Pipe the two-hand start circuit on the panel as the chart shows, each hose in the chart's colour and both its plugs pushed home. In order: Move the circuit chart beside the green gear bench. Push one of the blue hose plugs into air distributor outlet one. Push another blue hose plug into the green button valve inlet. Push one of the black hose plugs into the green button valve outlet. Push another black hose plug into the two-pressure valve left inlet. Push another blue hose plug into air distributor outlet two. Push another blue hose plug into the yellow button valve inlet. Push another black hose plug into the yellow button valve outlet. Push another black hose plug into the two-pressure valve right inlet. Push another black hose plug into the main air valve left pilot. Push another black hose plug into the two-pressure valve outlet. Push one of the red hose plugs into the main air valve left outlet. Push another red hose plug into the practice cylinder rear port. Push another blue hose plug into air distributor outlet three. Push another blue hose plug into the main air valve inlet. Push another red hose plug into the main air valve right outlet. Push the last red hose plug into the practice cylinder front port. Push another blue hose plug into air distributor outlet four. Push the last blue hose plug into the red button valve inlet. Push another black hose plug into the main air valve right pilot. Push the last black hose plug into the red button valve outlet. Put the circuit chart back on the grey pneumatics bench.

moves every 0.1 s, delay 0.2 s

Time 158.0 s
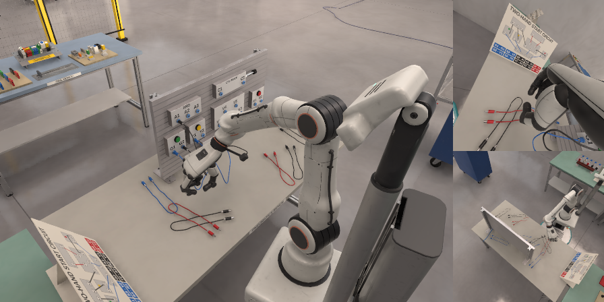C539 R478727462501600500417501445010t524544655i525590657m509562605r486557594l470556585e557608415

R497529484499473486500
R500530488498473486500
R503531493497473486500
R508532500496473486500
R513532507495474486500
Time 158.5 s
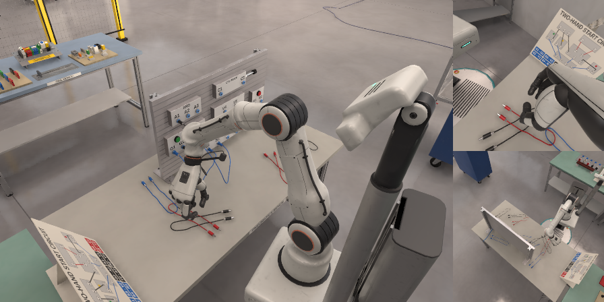C539 R478743455528596506458517411010t524544655i525590657m509562605r486557594l470556585e535618429

R519531515493475486500
R522529521492476487500
R523525524492479488500
R521520523493484490500
R519516520494487492500
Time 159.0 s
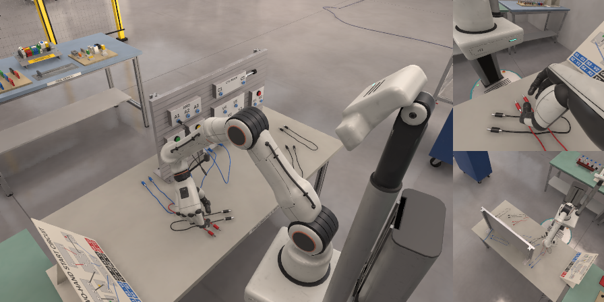C539 R489759464547588510507508401010t524544655i525590657m509562605r486557594l470556585e515636441

R515513517495490494500
R509506509498495497500
hold
hold
R500499500
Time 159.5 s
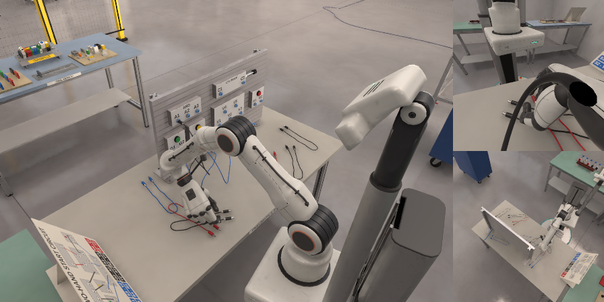C539 R496764471553584511521499402010t524544655i525590657m509562605r486557594l470556585e510645447

hold
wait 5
R502499500
hold
R501500500
hold
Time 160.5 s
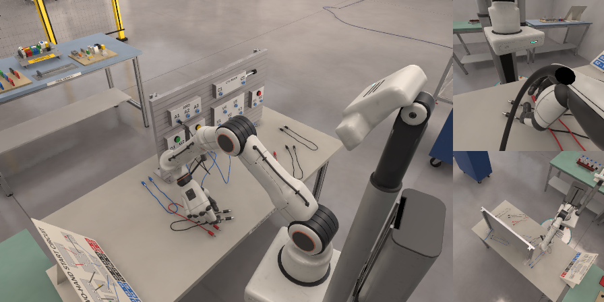C539 R496764471553584511521500402010t524544655i525590657m509562605r486557594l470556585e511645447

R503500500
R512502503
R523505506
R528507507
R529507507
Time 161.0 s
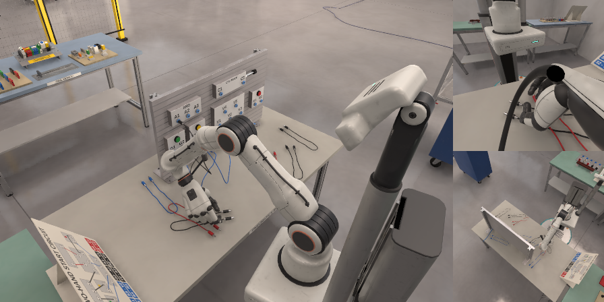C539 R499765472553584511522500402010t524544655i525590657m509562605r486557594l470556585e512644448

R528506507
R527507506
R522510505
R516512503
R507510501
